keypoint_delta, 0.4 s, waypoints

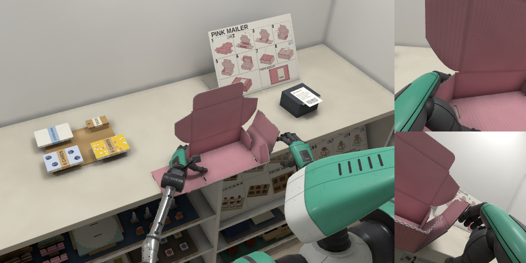R 319 1023 1058, -37 63 68, -15 -77 63, 70, tips 15 4 124, 21 90 126, 4 89 125, -12 90 121, -27 89 109. L 17 1070 1054, 58 64 50, 47 23 -85, 89, tips 24 5 124, 20 -99 125, 4 -98 125, -12 -99 122, -28 -99 105. Base. Camera 1890, 1 66 75, 100 -2 0

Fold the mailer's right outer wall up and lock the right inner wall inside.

R448479486509519461504533488t500499500i501500500m500500500r500499500l499503499 L502522503485504516501505490t467494498i501505502m500500500r500500500l500500500 B500500500
